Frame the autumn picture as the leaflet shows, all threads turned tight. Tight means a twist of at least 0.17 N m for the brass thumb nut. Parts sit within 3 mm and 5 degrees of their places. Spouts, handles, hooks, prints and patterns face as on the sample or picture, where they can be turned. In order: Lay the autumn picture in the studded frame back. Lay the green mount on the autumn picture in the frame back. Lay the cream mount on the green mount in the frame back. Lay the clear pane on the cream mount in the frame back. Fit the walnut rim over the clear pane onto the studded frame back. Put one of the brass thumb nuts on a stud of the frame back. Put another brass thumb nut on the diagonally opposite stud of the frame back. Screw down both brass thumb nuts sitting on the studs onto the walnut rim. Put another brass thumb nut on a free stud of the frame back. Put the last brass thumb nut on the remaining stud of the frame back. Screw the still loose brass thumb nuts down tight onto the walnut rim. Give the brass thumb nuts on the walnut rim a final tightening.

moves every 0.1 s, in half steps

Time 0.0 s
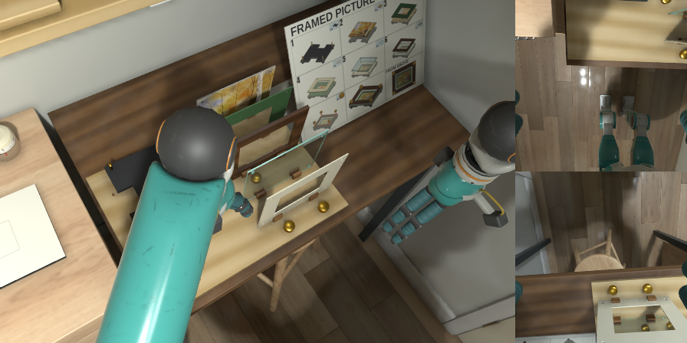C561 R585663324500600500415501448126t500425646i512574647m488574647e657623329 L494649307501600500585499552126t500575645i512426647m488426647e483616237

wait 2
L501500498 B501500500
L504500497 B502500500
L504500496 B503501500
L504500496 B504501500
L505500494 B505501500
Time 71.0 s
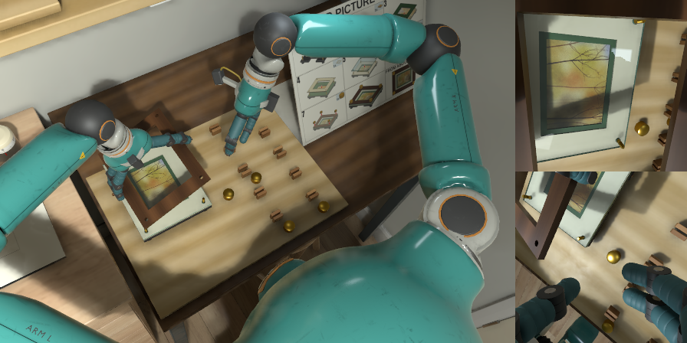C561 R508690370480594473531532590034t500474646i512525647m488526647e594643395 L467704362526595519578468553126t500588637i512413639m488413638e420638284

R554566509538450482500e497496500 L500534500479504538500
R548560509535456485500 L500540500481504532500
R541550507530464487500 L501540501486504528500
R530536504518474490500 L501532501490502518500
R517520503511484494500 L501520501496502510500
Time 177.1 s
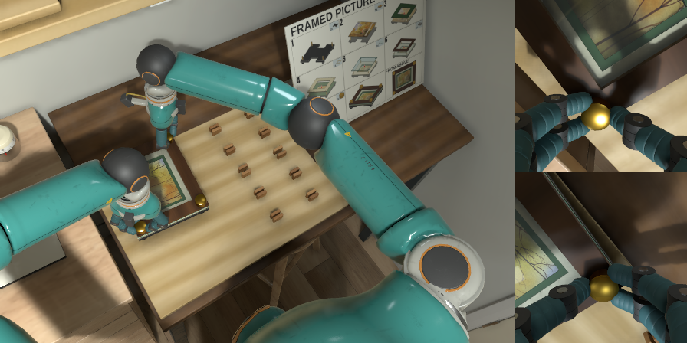C561 R470716388500600500506500600013t500484645i512513646m488515646e541661365 L463716335500600500599500485013t500514644i512485646m488484647e421630279

Li500522490
hold
hold
R499500499499506501500
R499500499499512501500
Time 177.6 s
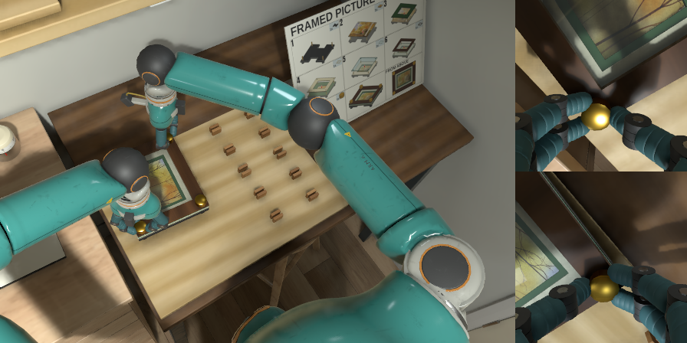C561 R470716388500600500510500600013t500484645i512513646m488515646e541662364 L463716335500600500599500485013t500514644i512485646m488484647e421630279

R497500500500520500500
R499500499500528500500
R500500500500526500500
R500500500500518500500i500483493
R500500500500512500500
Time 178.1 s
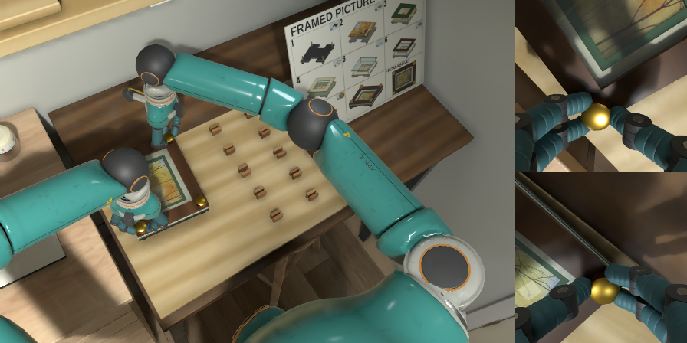C561 R469716388500600500528500596012t500485645i512511646m488517646e540662364 L463716335500600500599500485013t500514644i512485646m488484647e421630279

R500500500499508501500
hold
R500500500500504500500
Lt500477489
hold
hold
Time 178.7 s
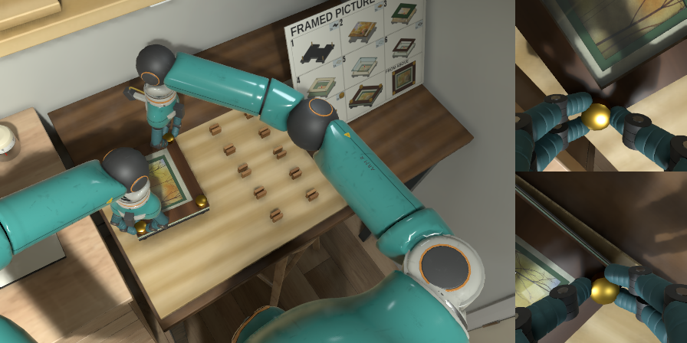C561 R469716388500600500531500595012t500485645i512511646m488517646e540662364 L464716335500600500599500485013t500514644i512485646m488484647e421630279

R499500499499498501500t500513495i500492497m500488496 L501500501500496500500
R499498499499494501500t500499500i500499500m500499500 L501500501500490500500
R500496500500490500500t500498500i500501500m500501500 L501500501500488500500
R503496500500484500500t500497500i500502500m500502500 L500500500500488500500
R506496500500476500500t500497499i500503499m500503499 L500500500
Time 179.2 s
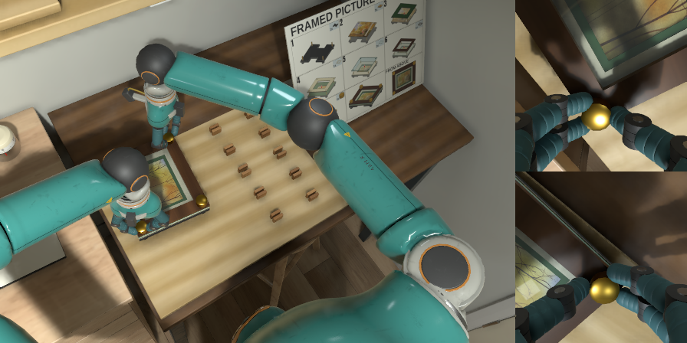C561 R469716388500600500523500597018t500482645i512514647m488520647e541662364 L464716335501600500600499494013t500514644i512485646m488484647e421630279

R506496500500466500500t500493500i500511499m500507499
R507498501500448500500t500493500i500512499e507492504
R506500503500434500500t500495501i500511500m500503501
R503500503500428500500i500504500
R501502501500426500500m500499500
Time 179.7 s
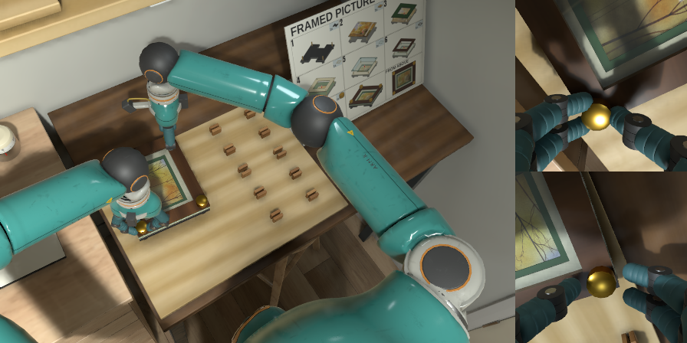C561 R471715389500600500473500596034t500475645i512526646m488526647e542661365 L464716335501600500600499494013t500514644i512485646m488484647e421630279

R501502501500428500500
R500502503500434500500
R499502501500458500500
Ri500499500
R500500500
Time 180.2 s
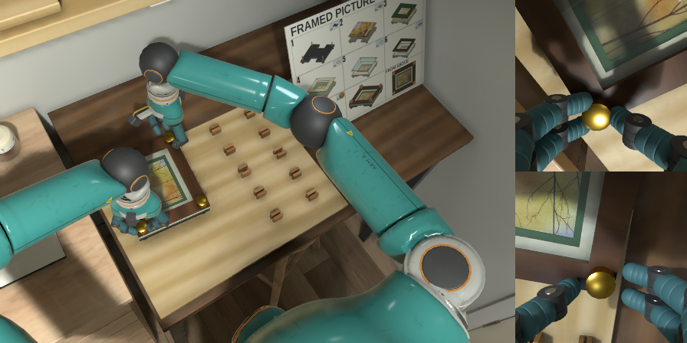C561 R471716389500600500433500574033t500474646i512525646m488525646e542661365 L464716335501600500600499494013t500514644i512485646m488484647e421630279

hold
Rt500505500i500497501m500496501
R503500500i500496501
R504500499500502500500t500505500i500496500m500495500
Rt500505500i500494500m500494500
Rt500505500i500494500m500494500
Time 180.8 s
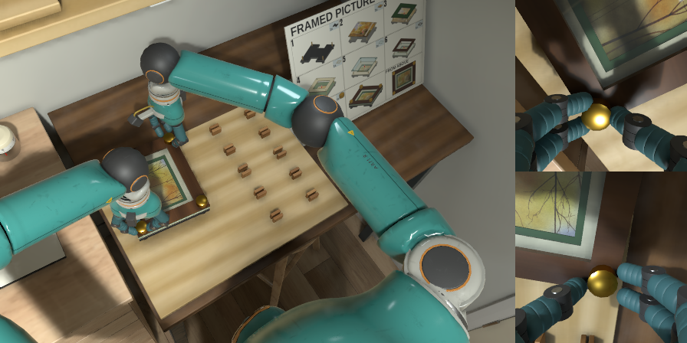C561 R471716389500600500434500575023t500480646i512521647m488520647e542661365 L464716335501600500600499494013t500514644i512485646m488484647e421630279

R500502500500502500500t500505500i500495500m500494500
Rt500501500i500499500m500494500
Rm500494499
Rt500502499i500498499m500498499
R500502500500502500500t500513495i500490497m500492497
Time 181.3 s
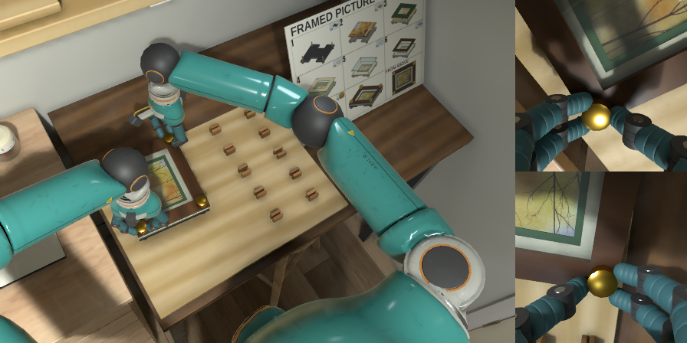C561 R471716389500600500435500576017t500482646i512518647m488514647e542661365 L464716335501600500600499494013t500514644i512485646m488484647e421630279

R500502500500504500500t500521491i500484494m500487494 Lt500478490i500522490m500524489
R500500500500508500500t500521491i500484494m500486494
R500500500500516500500t500520491i500484494m500486494
R500500500500530500500t500520491i500483494e501494501
R500500500500542500500t500523489i500481493m500484493
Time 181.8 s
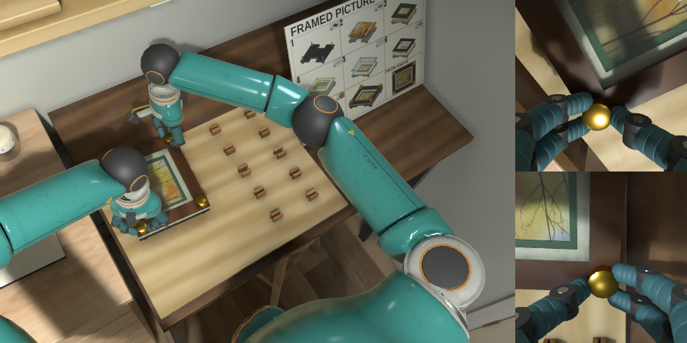C561 R471716388500600500449500586013t500484645i512517646m488512646e543661366 L464716335501600500600499494013t500514644i512485646m488484647e421630279

R500500500500538500500t500525487i500480491m500482491
R500500500500528500500t500527486i500479491m500480491
R500500500500518500500
R499500501500512500500m500481491
R499500501500510500500
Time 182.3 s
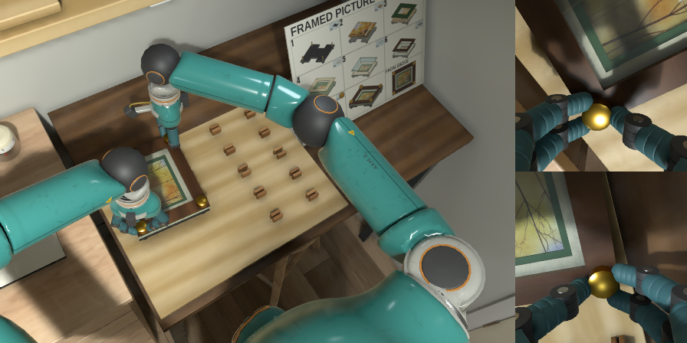C561 R471716388500600500466500594013t500484645i512516646m488512646e543661366 L464716335501600500600499494013t500514644i512485646m488484647e421630279

R499500501500508500500
hold
R500500500
hold
hold
Rt500514494i500489496m500490496 L500500500500498503500t500489496i500512495m500513495
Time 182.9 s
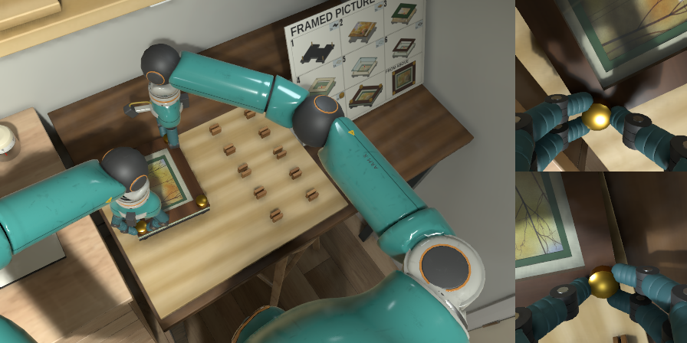C561 R471716388500600500468500595013t500484645i512517646m488512646e543661366 L464716335501600500600499495013t500514644i512485646m488484647e421630279

R500498500500500500500t500501500i500499500m500499500 L500500500500496503500t500501500i500501500m500501500
R500498500500496500500t500499500i500501500m500501500 L500500500499494501500t500502500i500499500m500499500
R500496500500494500500t500498500i500503500m500502500 L500498500500492500500t500503500i500498500m500498500
R500490500t500497499i500503499m500503499 L500488500t500503500i500496500m500497499
R500480500500498500500t500501499i500499499m500499499 L499476499501496501500t500499500i500500499m500501499e503480492
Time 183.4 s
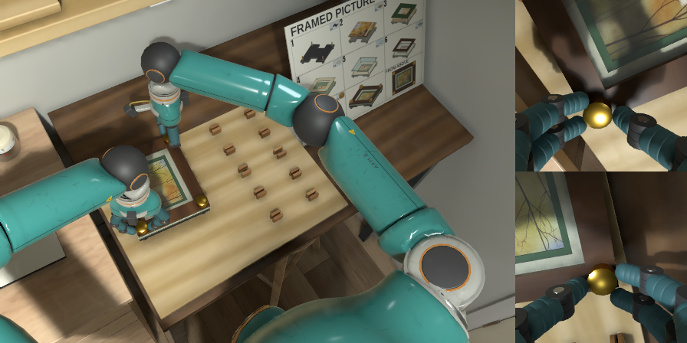C561 R471715389500600500464500593020t500480645i512520646m488515646e543661366 L464714335500600500600500499020t500518645i512481646m488480647e421629279

R501464499500490500500t500493500i500507500m500510500 L496456496500488500500t500508500i500492500m500492499e503468486
R510450499500482500500t500485500i500515500m500518500 L489440491500476500500t500516500i500484500m500484499
R525440497500476500500t500477500i500523500m500526500 L472432483500468500500t500525501i500476501m500477500
R548448492501470499500t500481500i500518500m500521500 L455442469500462500500
R562450492500468500500 L448448464500460500500
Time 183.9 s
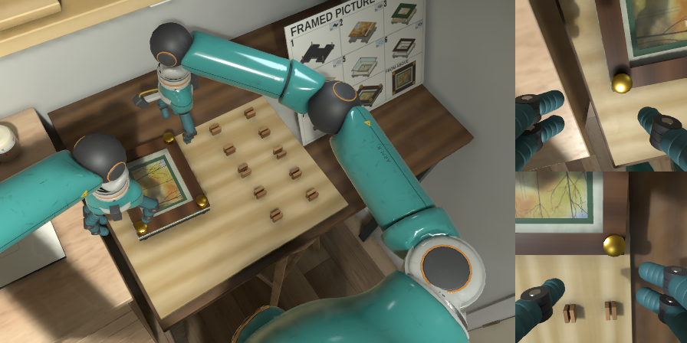C561 R479701387500600500446499584063t500459646i512540647m488539646e549655369 L456699330500600501597500526064t500541646i512460647m488460647e419621270

R571460492500468500500 L451458467500460500500
R568470492499468499500e566484521 L463472477500464500500
R555474493499470499500 L477482486500470500500
R537480494499474499500 L490492493497484500500
R523488497499478499500
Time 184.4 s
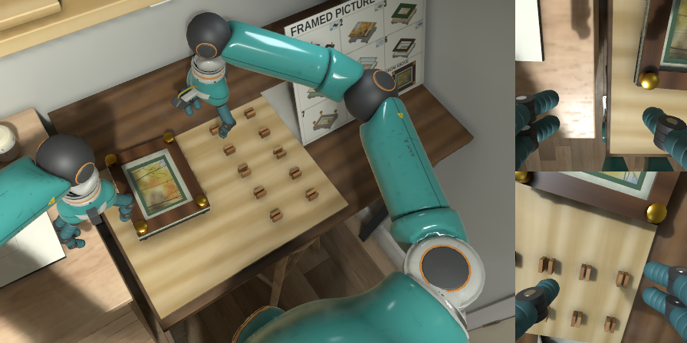C561 R493694386500600500425500566069t500456646i512543647m488542646e565652374 L449693325500600500587500549069t500543646i512458647m488458647e415618261

R510496499500486500500 L500502500500500500500
hold
hold
hold
hold
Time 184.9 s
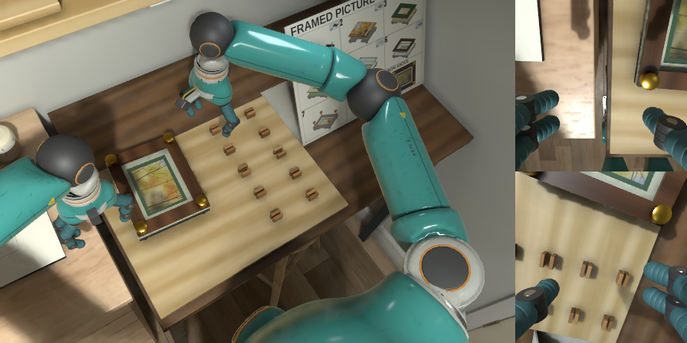C561 R494693386500600500422500563069t500456646i512543647m488542646e566652374 L449693325500600500587500549069t500543646i512458647m488458647e415618261

hold
hold
hold
hold
hold
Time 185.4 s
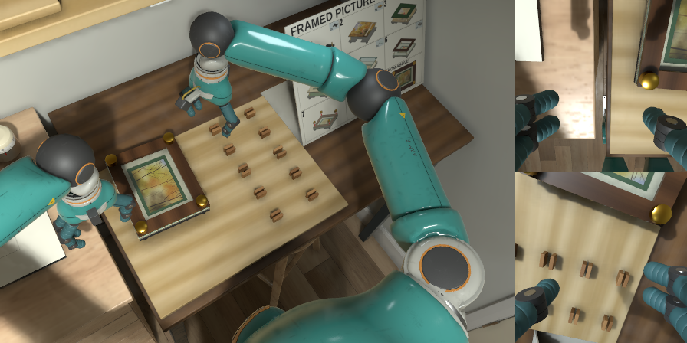C561 R494693386500600500422500563069t500456646i512543647m488542646e566651374 L449693325500600500587500549069t500543646i512458647m488458647e415618261

done
